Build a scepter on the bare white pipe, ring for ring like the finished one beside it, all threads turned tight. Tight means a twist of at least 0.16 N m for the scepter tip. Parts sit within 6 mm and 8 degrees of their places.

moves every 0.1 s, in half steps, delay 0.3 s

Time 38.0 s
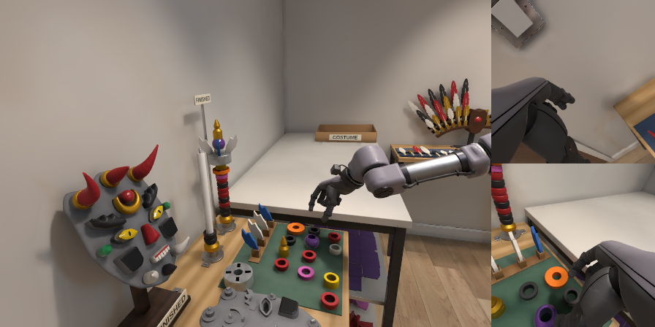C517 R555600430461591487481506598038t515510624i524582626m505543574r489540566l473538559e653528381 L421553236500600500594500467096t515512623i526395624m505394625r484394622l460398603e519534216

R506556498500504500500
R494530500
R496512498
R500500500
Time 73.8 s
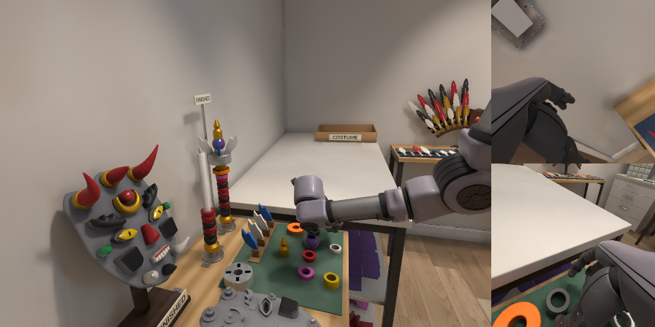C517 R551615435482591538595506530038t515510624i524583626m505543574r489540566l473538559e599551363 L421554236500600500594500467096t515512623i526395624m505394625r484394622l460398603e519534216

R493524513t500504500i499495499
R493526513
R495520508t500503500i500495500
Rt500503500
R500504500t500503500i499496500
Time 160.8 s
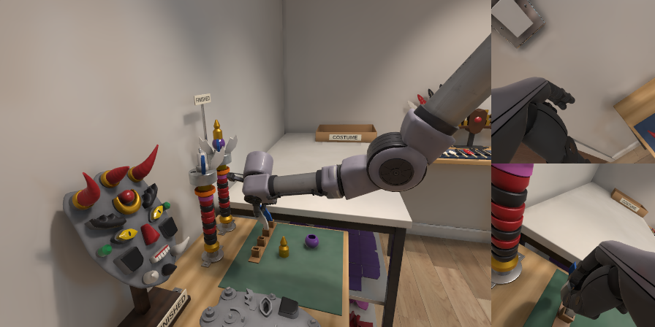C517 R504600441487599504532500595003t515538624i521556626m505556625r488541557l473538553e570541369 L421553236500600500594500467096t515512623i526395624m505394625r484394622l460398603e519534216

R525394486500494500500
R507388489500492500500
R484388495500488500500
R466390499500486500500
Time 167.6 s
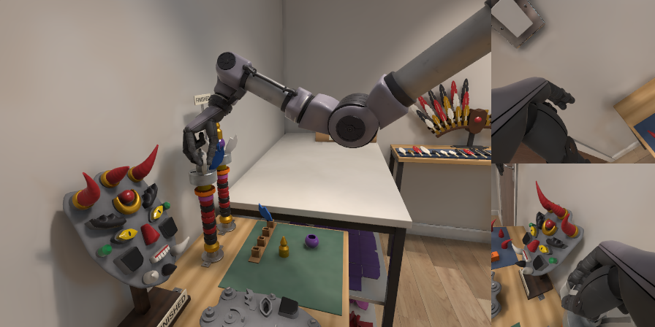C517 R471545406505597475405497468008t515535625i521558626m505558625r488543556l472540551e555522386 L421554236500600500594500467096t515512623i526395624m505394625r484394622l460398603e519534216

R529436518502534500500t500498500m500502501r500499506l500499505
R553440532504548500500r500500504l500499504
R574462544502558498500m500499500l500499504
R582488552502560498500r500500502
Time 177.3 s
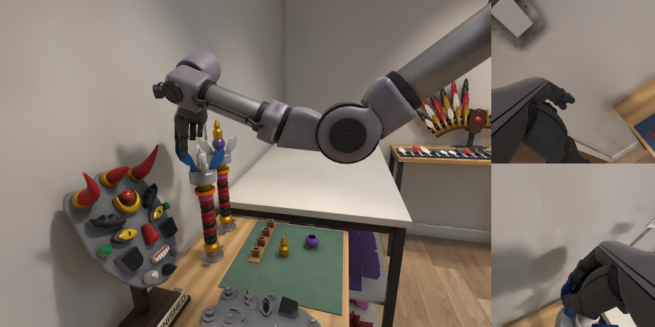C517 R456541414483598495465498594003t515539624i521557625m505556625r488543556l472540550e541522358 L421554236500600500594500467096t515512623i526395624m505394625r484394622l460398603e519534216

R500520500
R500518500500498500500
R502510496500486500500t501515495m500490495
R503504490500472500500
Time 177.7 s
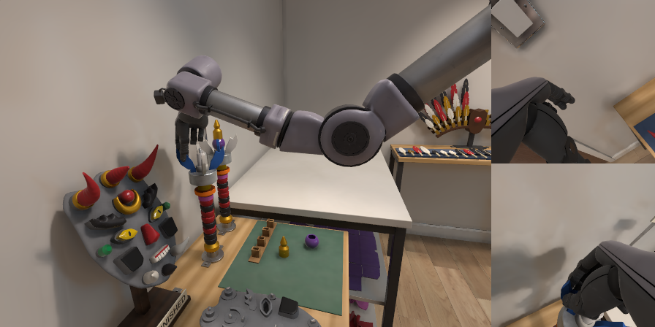C517 R456544413483598495465499594003t515539624i521557625m505556625r488543556l472540550e542523358 L421554236500600500594500467096t515512623i526395624m505394625r484394622l460398603e519534216

R509502485500454500500
R513500481500442500500
R517500481500434500500
R519502482500434500500
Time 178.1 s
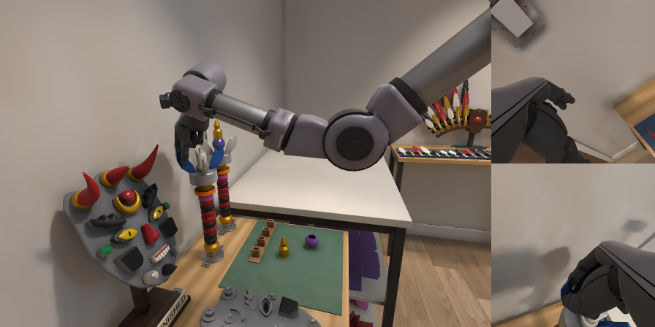C517 R456546412484598493453498588003t515538624i521557625m505555625r488543556l472540550e544525358 L421553236500600500594500467096t515512623i526395624m505394625r484394622l460398603e519534216

R521502484500432500500
R521500486500434500500
R519500490498446498500
R513500493498462500500
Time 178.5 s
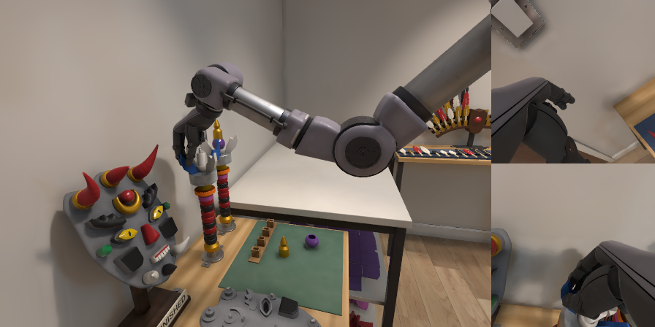C517 R460546408489599487415498553003t515538624i521557625m505555625r488543556l472540550e551530364 L421553236500600500594500467096t515512623i526395624m505394625r484394622l460398603e519534216

R508500495498478500500
R504502498
hold
R500500502500500500500
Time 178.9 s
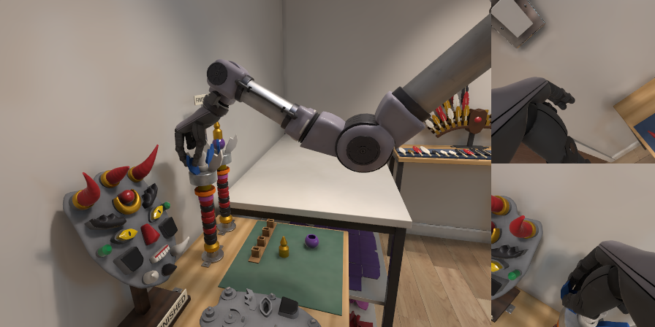C517 R463546406494599484404498527003t515538624i521557625m505555625r488543556l472540550e554530371 L421554236500600500594500467096t515512623i526395624m505394625r484394622l460398603e519534216

hold
Rt501512496i500494498m500493496
R500502500498500500500t500504499i500498499m500497499
R500502500496500500500t500499500i500501500m500501500
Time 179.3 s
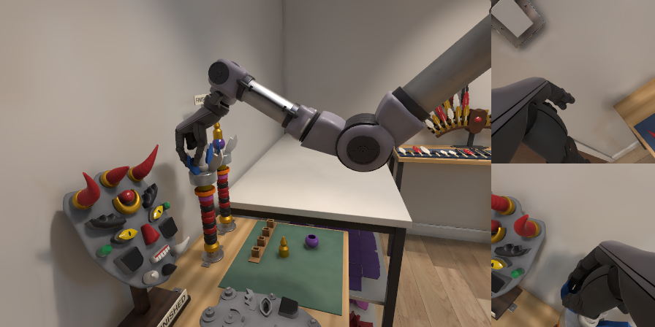C517 R463546406494599484403498526003t515538624i521557625m505555625r488543556l472540550e554530371 L421554236500600500594500467096t515512623i526395624m505394625r484394622l460398603e519534216

R500500502494500500500
Rt500499500i500501500m500501500
Ri500501500m500501500
R500502498498500500500t500497500i500503500m500503500
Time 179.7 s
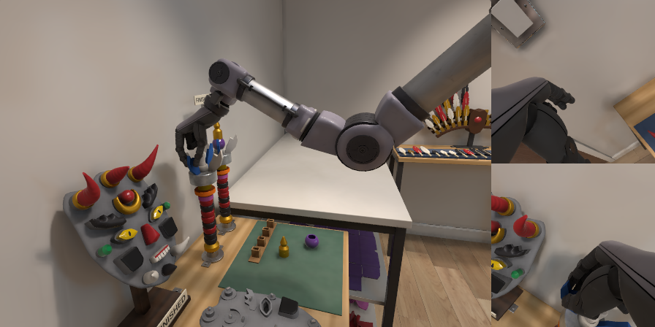C517 R463546406494598482403498526006t515537625i521558625m505556625r488543556l472540550e554530371 L421553236500600500594500467096t515512623i526395624m505394625r484394622l460398603e519534216

Rt500492499i501506500m500507500r500499503l500499503
R502496500498500502500t500490499i501510500m500510500r500498506l501498505
R504474502t500489500i501512500m500511500r500497507l501498506
R512450505t500489500i501512500m500511500r500498506l500498505
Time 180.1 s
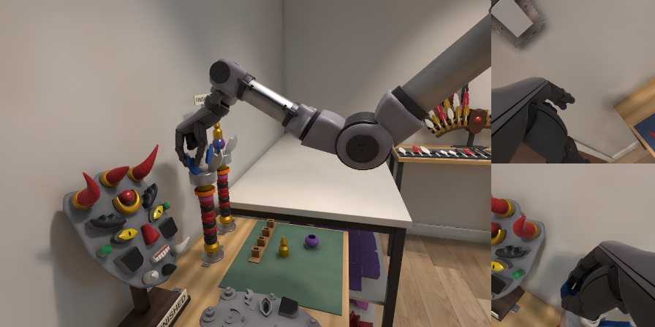C517 R463546406494598480403499526013t515533624i522561625m505560625r488543556l472540551e554530372 L421554236500600500594500467096t515512623i526395624m505394625r484394622l460398603e519534216

R539436511502498500500t500489500i501511500m500511500r500499504l500499504
R572440518504496498500t500489500i501511500m500511500r500500503
R598460524504494498500t500488500i501511500m500511500
R611478529504494498500i501507500l500500501
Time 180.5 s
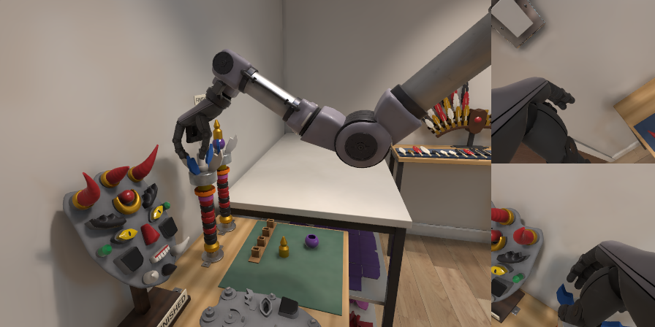C517 R465539406492598480403498526037t515521624i523574625m505572625r489540564l473538557e554529374 L421553236500600500594500467096t515512623i526395624m505394625r484394622l460398603e519534216

R613492529506496498500i500502500
R615496529506496496500
R613508529506494498500
R611522531504492498500
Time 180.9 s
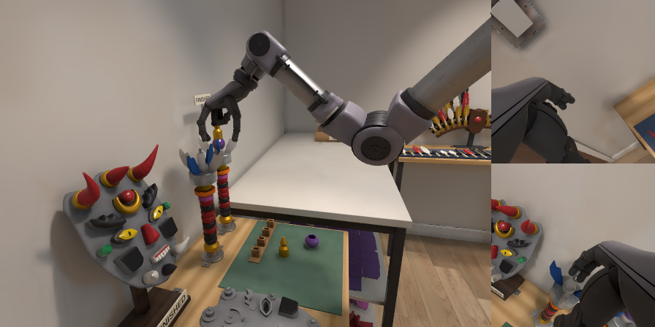C517 R488532413494599484403498522062t515508624i524586625m505585625r489540566l473537559e573533388 L421553236500600500594500467096t515512623i526395624m505394625r484394622l460398603e519534216

R605542530504494498500
R597558528506494498500
R582578526506494498500
R568590523504494498500
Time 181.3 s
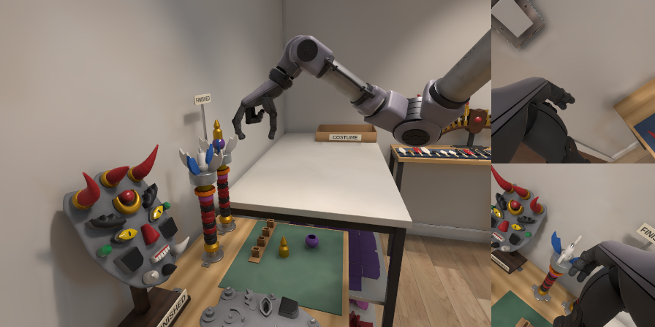C517 R507534418496599488402498519062t515508624i524585625m505585625r489540566l473537560e598529402 L421554236500600500594500467096t515512623i526395624m505394625r484394622l460398603e519534216

R556600520504494500500
R548602518506494500500
R548608520506496500500
R546608518506496498500
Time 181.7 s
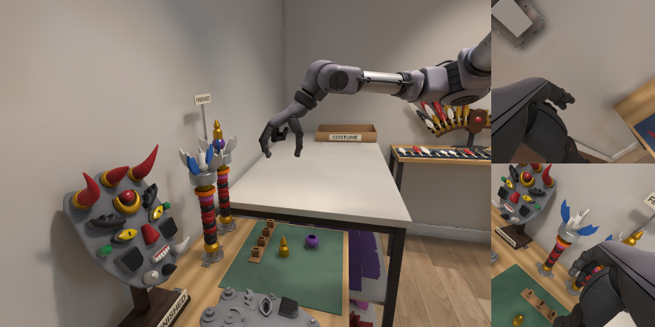C517 R524553424498600492401499514062t515508624i524585625m505585625r489540566l473537560e631507415 L421554236500600500594500467096t515512623i526395624m505394625r484394622l460398603e519534216

R543606517506496498500
R539608511506496500500
R537610505504496500500
R534612497504496500500
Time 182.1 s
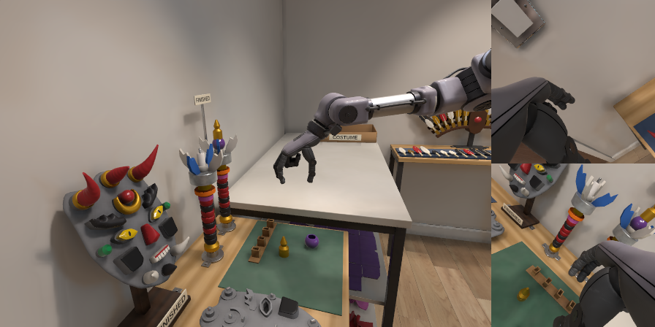C517 R534575428499600496401500511062t515508624i524585625m505585625r489540566l473537560e636515407 L421554236500600500594500467096t515512623i526395624m505394625r484394622l460398603e519534216

R527606490
R523604484504498500500
R517586483
R511562485
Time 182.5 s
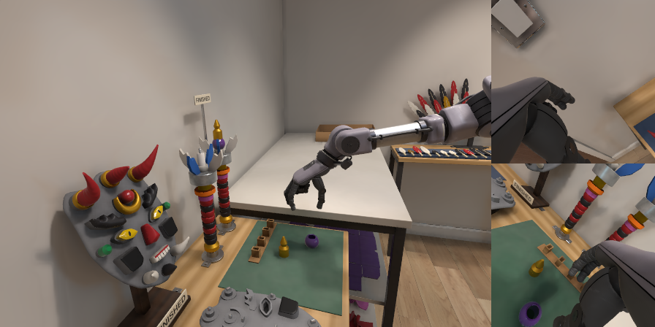C517 R540594428500600499400500508062t515508624i524585625m505585625r489540566l473537560e637525398 L421554236500600500594500467096t515512623i526395624m505394625r484394622l460398603e519534216

R506532494
hold
hold
hold
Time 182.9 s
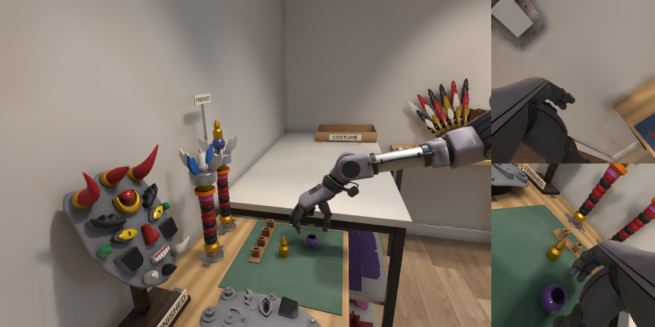C517 R543611425500600500400500508062t515508624i524585625m505585625r489540566l473537560e634535388 L421554236500600500594500467096t515512623i526395624m505394625r484394622l460398603e519534216

R500500500
R500506498t500505500i500496500m500497500
R499516492t500507500i499494500m500495500
R499526488
R499532488t500505500i500495500m500495500
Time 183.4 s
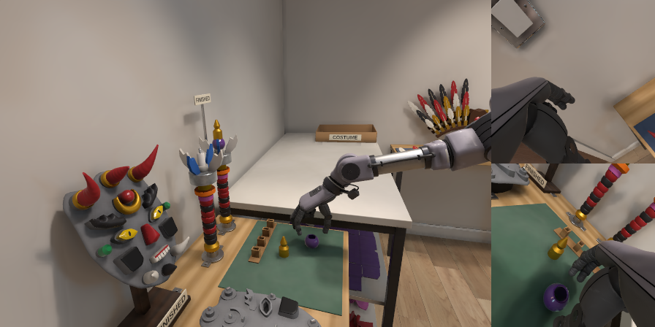C517 R544611425500600500400500508062t515508624i524585625m505585625r489540566l473537560e634536386 L421554236500600500594500467096t515512623i526395624m505394625r484394622l460398603e519534216

R499528492t500504500i500495500m500495500
R498518496i500495500m500495500
R498508498t500504500i500495500m500495500
R500504500i500496500m500496500
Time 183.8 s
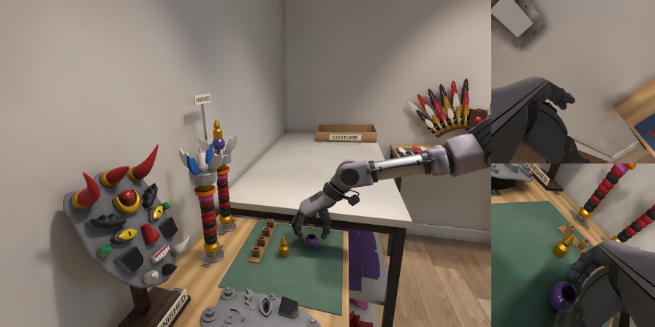C517 R543616423500600500400500508050t515515624i523579625m505580625r489540566l473537560e632538383 L421554236500600500594500467096t515512623i526395624m505394625r484394622l460398603e519534216

Rt500504500i500496500m500496500
Rt500499500i500496500m500496500
Rt500502500i500499500m500499500
Rt500509499i500497499m500497499r500500498l500500499
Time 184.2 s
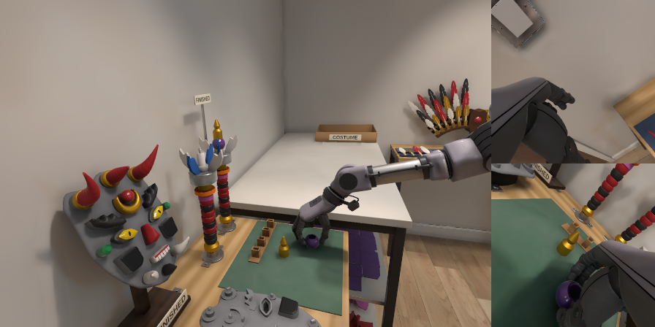C517 R543618423500600500400500508039t515519624i523572625m505573625r489540566l473537560e631539382 L421553236500600500594500467096t515512623i526395624m505394625r484394622l460398603e519534216

Rt501517497i500495499m500495498r500500497l500500497
Rt501518497i499493499m500493498
Rt501518496i499491498m500491497r500500497
R498486500r500500497l500500498
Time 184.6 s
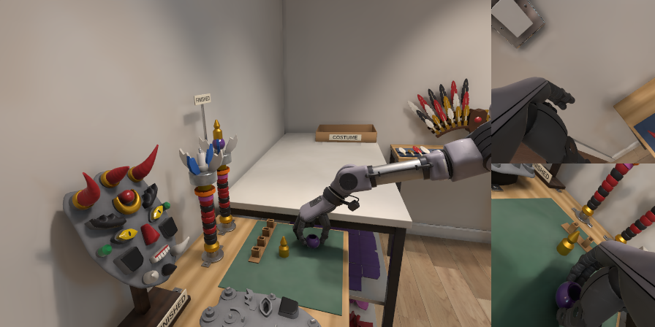C517 R543618423500600500400500508036t515520624i523571625m505572625r489540564l473537558e631539382 L421554236500600500594500467096t515512623i526395624m505394625r484394622l460398603e519534216

R498462498500498500500t502517496l500500498
R490432495500494500500r500500497l500500498
R477410488500490500500m500491498l500500498
R460400481500488500500
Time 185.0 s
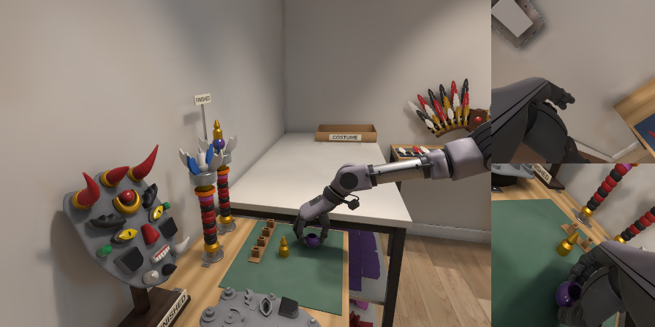C517 R543615422500600500400500507035t515521624i523571625m505572625r489540561l473537555e632538383 L421553236500600500594500467096t515512623i526395624m505394625r484394622l460398603e519534216

R448400472500488500500r500501498l500501498
R439404469500486500500
R437406469498486500500
R437404469498484500500r500501499l500501499
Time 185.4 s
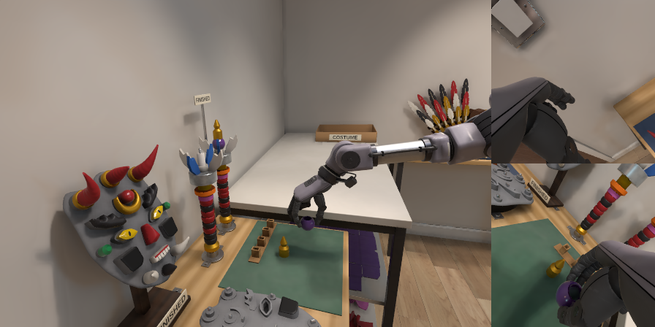C517 R536596419500600500400500500035t515521624i523571625m505572625r488540558l473538553e634534389 L421554236500600500594500467096t515512623i526395624m505394625r484394622l460398603e519534216

R437406469500486498500
R437406467500486500500
R437406467500486500500r500501499l500501499
R437404467500484500500
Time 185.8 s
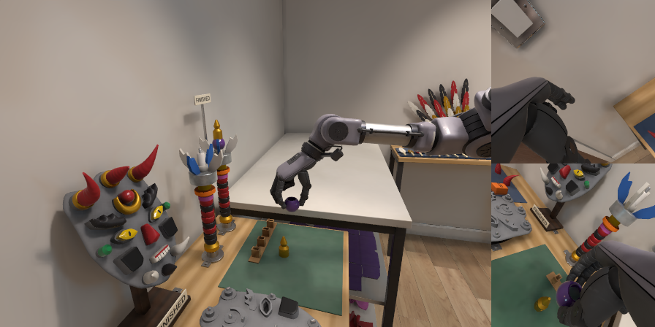C517 R524577412500600500401500490035t515521624i523571625m505572625r488542557l473539552e624535392 L421554236500600500594500467096t515512623i526395624m505394625r484394622l460398603e519534216

R437408467498484500500
R436408471498486500500
R432408475500486500500
R426414484500484500500
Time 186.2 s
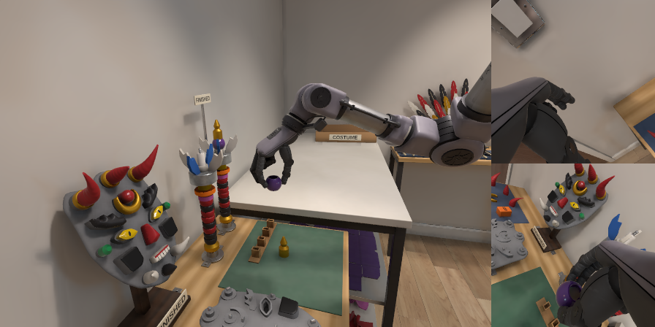C517 R512560406500600501402500481035t515521624i523571625m505572625r488543556l472540551e611538391 L421554236500600500594500467096t515512623i526395624m505394625r484394622l460398603e519534216

R417422494500482500500
R411436513500482500500
R402448528500482500500
R403466544500484500500
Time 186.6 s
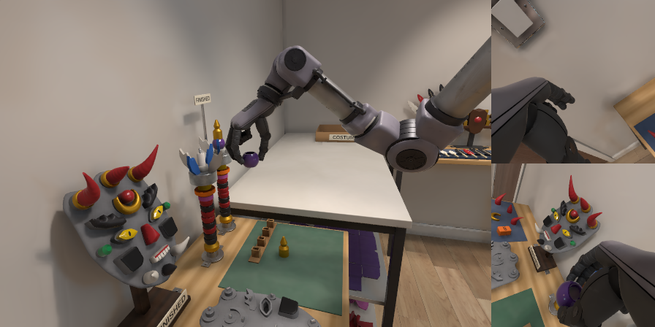C517 R496540402500600500405500468035t515521624i523571625m505572625r488543556l472540551e580537387 L421554236500600500594500467096t515512623i526395624m505394625r484394622l460398603e519534216

R404482556500484500500
R418496557502488500500
R440504549502492500500
R464506533502496502500
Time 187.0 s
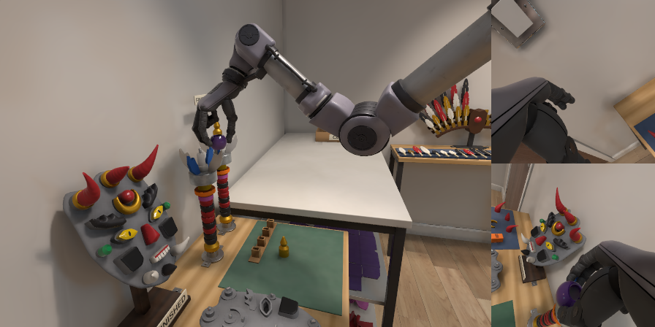C517 R476532410500600499410500457035t515521624i523571625m505572625r488543556l472540551e556523386 L421553236500600500594500467096t515512623i526395624m505394625r484394622l460398603e519534216

R483506517
hold
hold
hold
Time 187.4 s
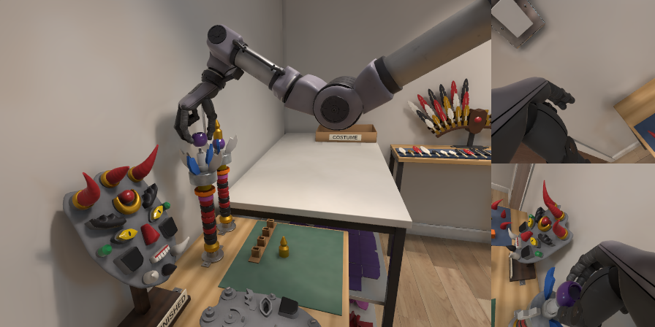C517 R467532417500600500412500453035t515521624i523571625m505572625r488543556l472540551e548513388 L421554236500600500594500467096t515512623i526395624m505394625r484394622l460398603e519534216

R500514500
R498528500
R498534498
R500530500
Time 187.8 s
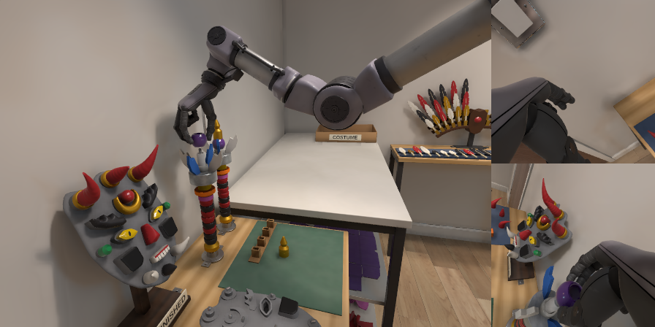C517 R467533417500600500412500453035t515521624i523571625m505572625r488543556l472540551e548514387 L421553236500600500594500467096t515512623i526395624m505394625r484394622l460398603e519534216

R500532500
R500538500
R500536500
R500528500
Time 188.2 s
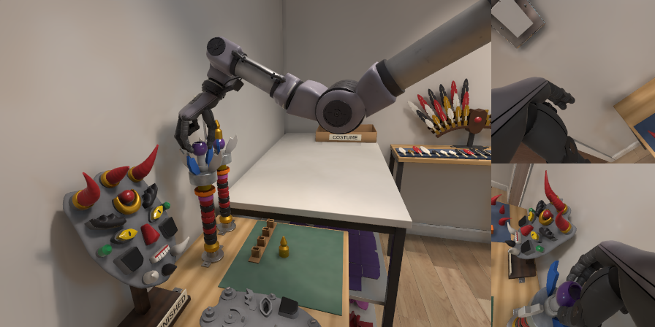C517 R467540417500600500412500453035t515521624i523571625m505571625r488543556l472540551e549516386 L421554236500600500594500467096t515512623i526395624m505394625r484394622l460398603e519534216

R500516500
hold
R500502500
hold
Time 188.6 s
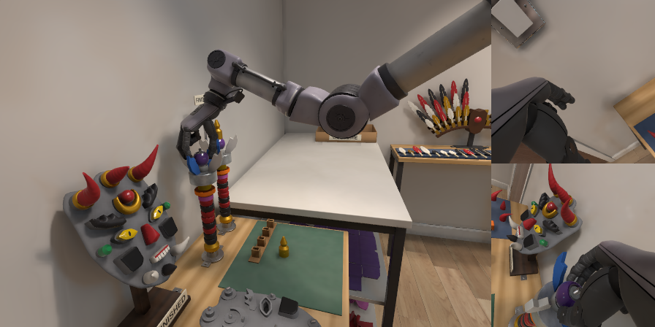C517 R467546417500600500412500453035t515521624i523571625m505571625r488543556l472540551e550518386 L421554236500600500594500467096t515512623i526395624m505394625r484394622l460398603e519534216

Rt501513498i500494499m500493498
R500502500502500500500t500504500i500498500m500498500
R500502500504500502500t500499500i500501500m500501500
R500502498504500502500
R502502500504500502500i500501500m500501500
R500502500t500499500i500501500m500501500
R502498500502500502500t500498500i500503500m500503500
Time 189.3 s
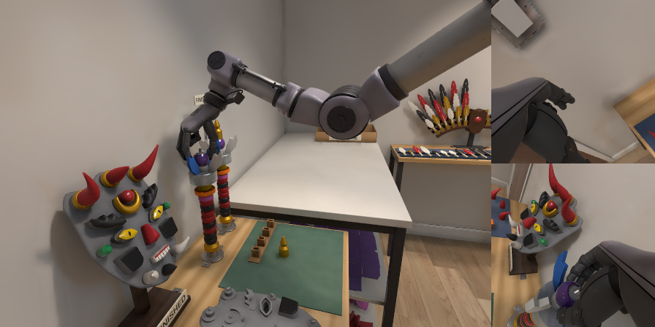C517 R467546417499600502412500453038t516519625i523572625m505572625r488543556l472540551e551518385 L421554236500600500594500467096t515512623i526395624m505394625r484394622l460398603e519534216

R502476498502502502500t500493500i501508500m500508500r500499503l500499502
R510454499502506502500t500493500i501508500m500508500r500499505l501498505
R534438501500516500500t500495500r500499505l501498506
R562436503498524498500i500503500r500499506l500499505
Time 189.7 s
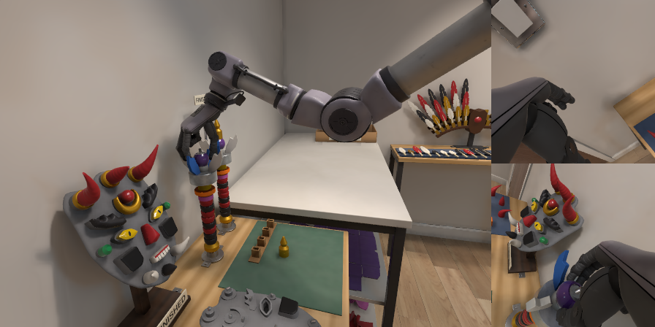C517 R467546417498600504412500453042t515517624i523574625m505575625r488543556l472540551e551519385 L421554236500600500594500467096t515512623i526395624m505394625r484394622l460398603e519534216

R589452503498530498500r500499505l500500504
R600476502498532500500r500499504
R610496499498536500500
R612512499496538498500
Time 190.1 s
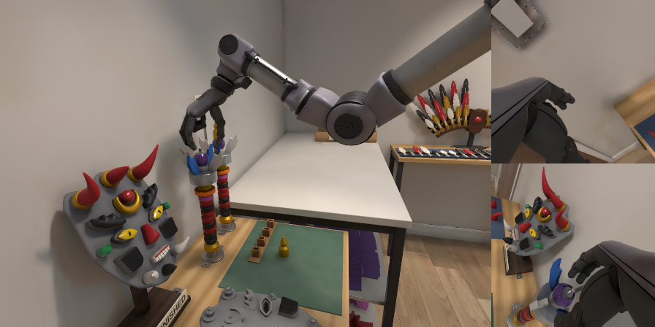C517 R475534417498600504406500465055t515511624i524581625m505582625r489541563l473538557e560524389 L421554236500600500594500467096t515512623i526395624m505394625r484394622l460398603e519534216

R600536498496540498500t500501500r500500501
R590562499496542498500
R568584497496540500500
R548598496498538500500
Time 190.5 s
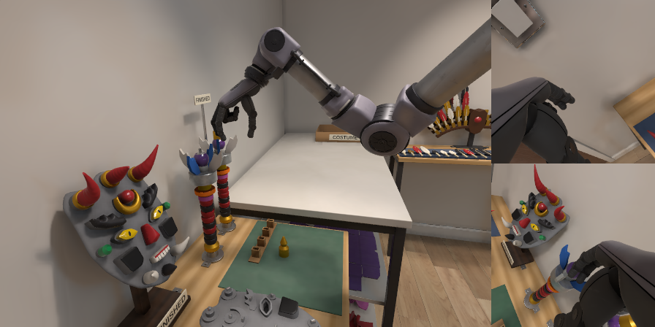C517 R497533417499600504401500490056t515511624i524582625m505582625r489540565l473538559e587532396 L421553236500600500594500467096t515512623i526395624m505394625r484394622l460398603e519534216

R534606497498536500500
R528610496498534500500
R526608498498532500500
R526608496500530500500
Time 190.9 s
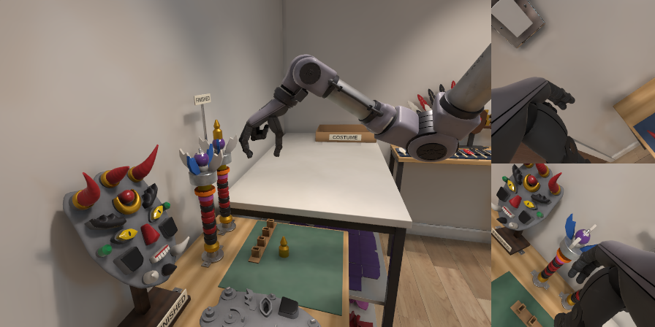C517 R510551416500600502402499518055t515512624i524582625m505582625r489540566l473538559e605539390 L421554236500600500594500467096t515512623i526395624m505394625r484394622l460398603e519534216

R524608496500528500500
R522610494500526500500
R518608495500522500500
R515608493500518500500
